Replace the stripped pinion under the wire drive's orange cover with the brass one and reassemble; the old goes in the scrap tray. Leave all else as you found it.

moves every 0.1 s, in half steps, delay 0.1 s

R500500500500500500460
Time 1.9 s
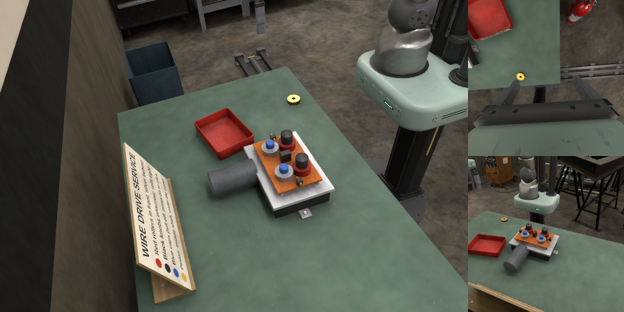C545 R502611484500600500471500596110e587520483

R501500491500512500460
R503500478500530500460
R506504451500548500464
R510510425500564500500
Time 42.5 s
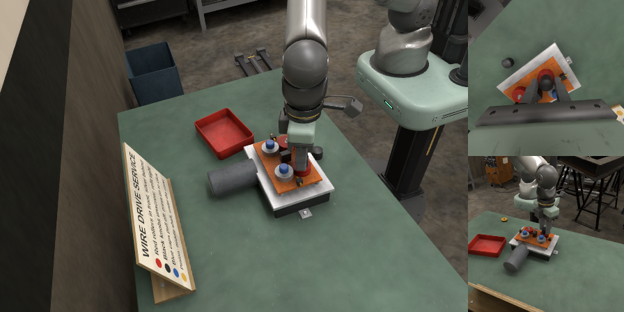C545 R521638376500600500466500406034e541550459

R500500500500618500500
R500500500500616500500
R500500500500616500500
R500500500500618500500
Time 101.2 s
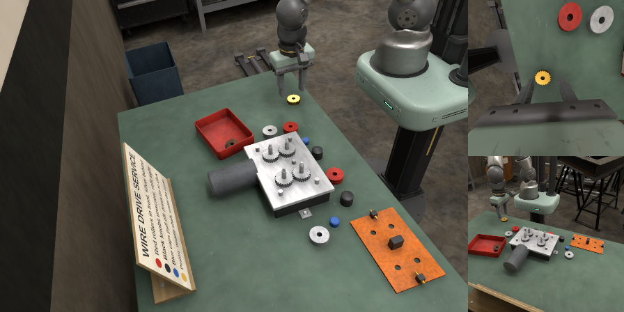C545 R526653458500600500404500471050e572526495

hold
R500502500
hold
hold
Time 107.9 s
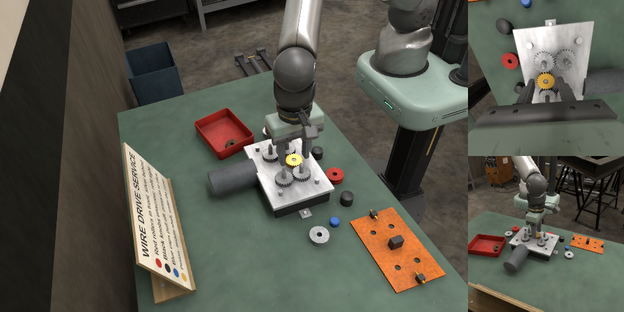C545 R518645386500600500404500472038e546544460

R548452446500562500500
R560472429500566500500
R565490421500562500500
R568500420500558500500
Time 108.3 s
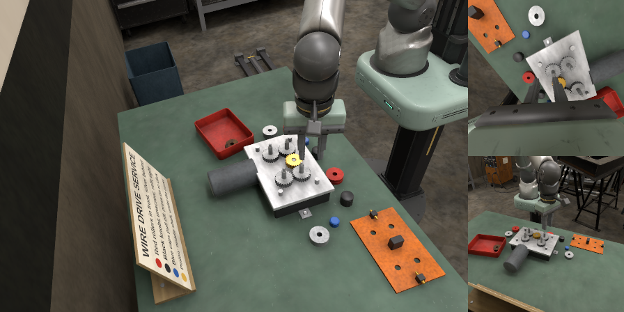C545 R527636375500600500401500515026e555540453

R568510420498554499500
R568518420498554499500e520524438
R567524422500554500500
R565528425500554500500
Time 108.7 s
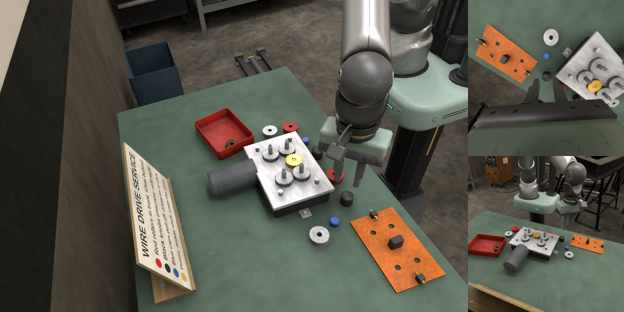C545 R542637357500600500416500554026e560544439

R562532429500556500500
R555536436500558500500
R543538450500556500500
R532534463498550499500
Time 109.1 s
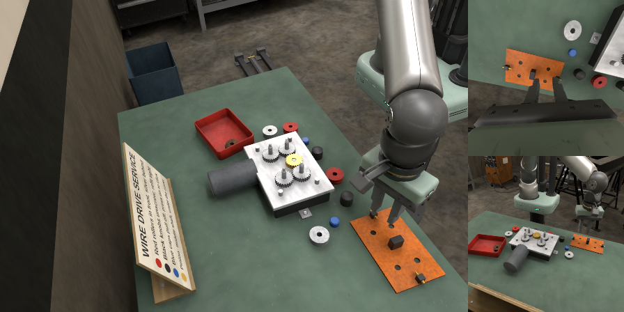C545 R556644341500600501446500584026e567551424

R516528480497534501500
R507520490499516502500
R501510498500506500500
hold
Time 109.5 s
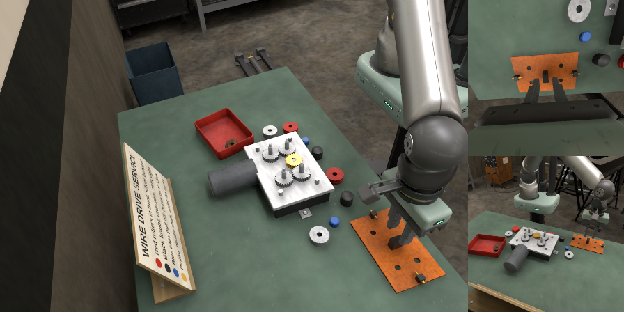C545 R560650336500600500470500595026e571555418

hold
hold
R501510498
R503520499
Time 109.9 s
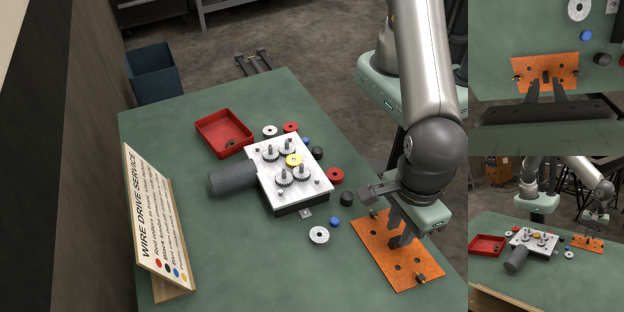C545 R560651336500600500471500596026e570555418

R502530501
R499534502
R498528499
R500514500
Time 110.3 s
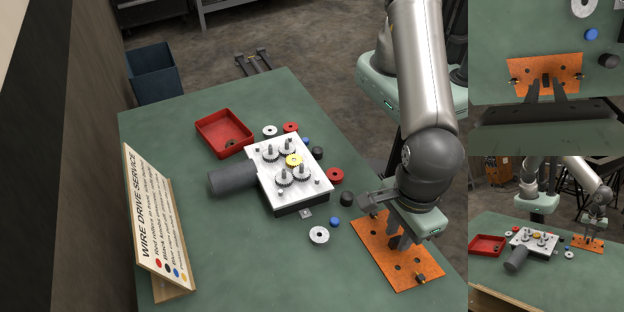C545 R561657336500600500471500596026e570557416

R500506500
R500504500
hold
R500502500500500500474
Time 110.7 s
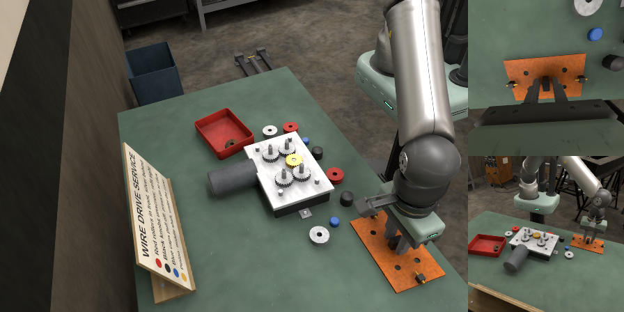C545 R561659336500600500471500596026e570558415

hold
R500500500
hold
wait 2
R500492500
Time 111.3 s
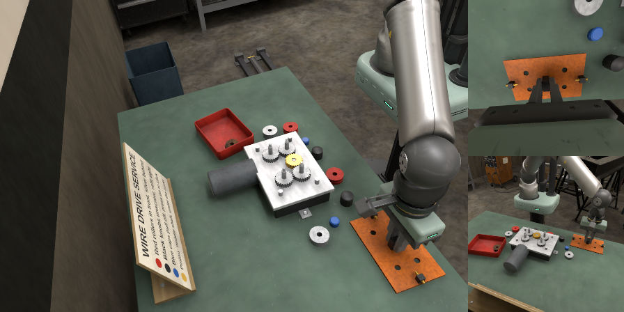C545 R561659336500600500471500596014e570558415

R499482502
R492456509
R479436520
R464428536e486460546
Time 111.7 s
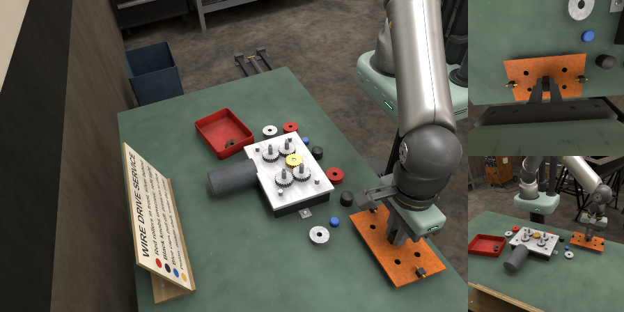C545 R559653337500600500471500596014e570556417

R449432550
R440438561
R438446564
R435454567
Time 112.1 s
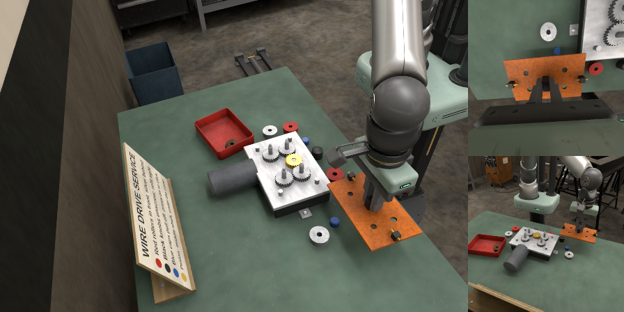C545 R548639349500600500471500596014e567546429

R432462570
R430466571
R429472570
R430478571
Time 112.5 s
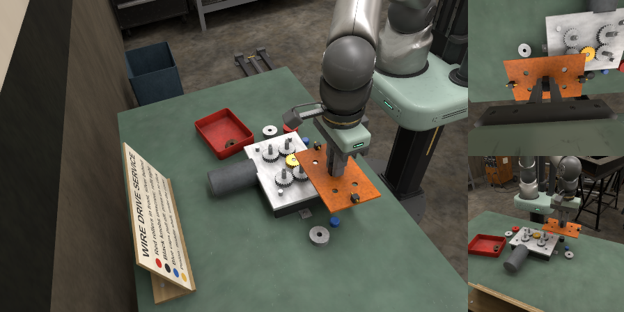C545 R533631364500600500471500596014e565540441

R430484571
R433496568
R440508561
R459522543
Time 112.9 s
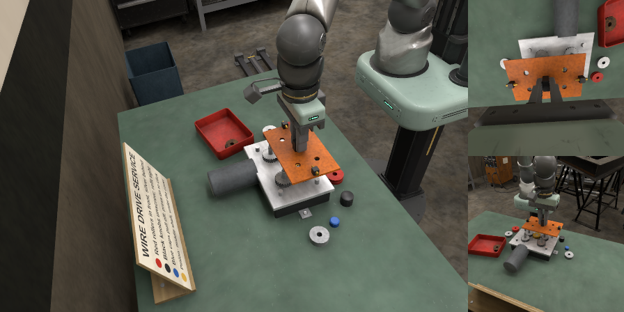C545 R518629379500600500471500596014e562537450

R476530525
R489526509
R496514502
R501504498
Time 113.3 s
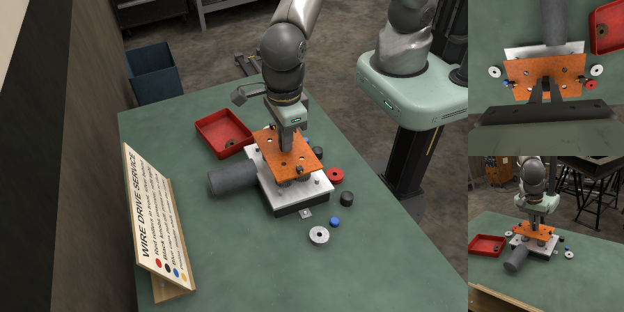C545 R513634384500600500471500596014e559538452

hold
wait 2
R500500500
R500502500
R501506503
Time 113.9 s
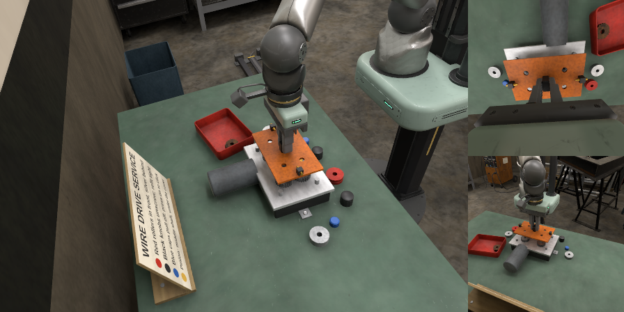C545 R513635384500600500471500596014e559538452

R502508501
R500510500
R500510500
R500510500
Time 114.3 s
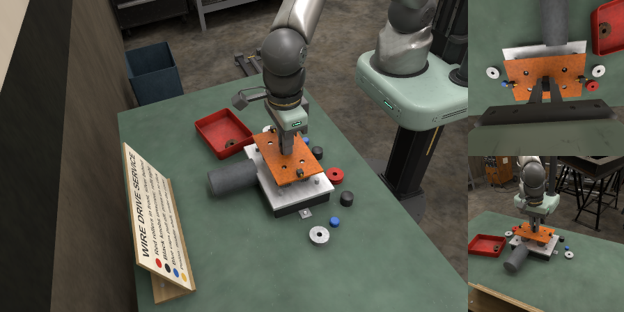C545 R513637384500600500471500596014e558538452

R500510500e492504502
R500510500e491506503
R500510500e494504501
R500508500
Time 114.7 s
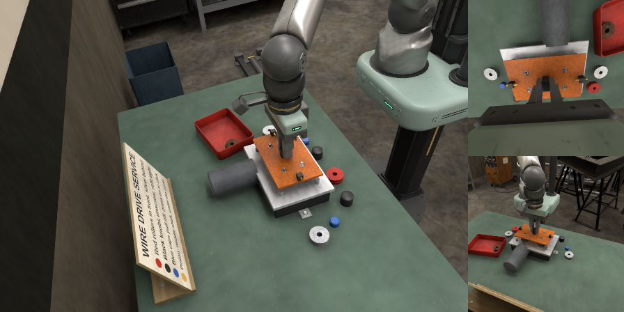C545 R513640384500600500471500596014e557539452

R500510500
R500510500
R500510500
R500506500
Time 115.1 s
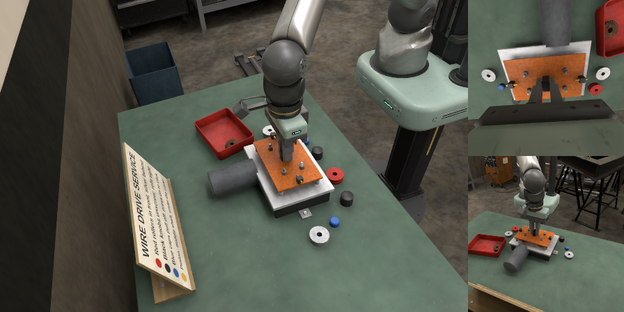C545 R513642384500600500471500596014e556540451

R500506500500498500510
hold
R502500501500500500500
hold
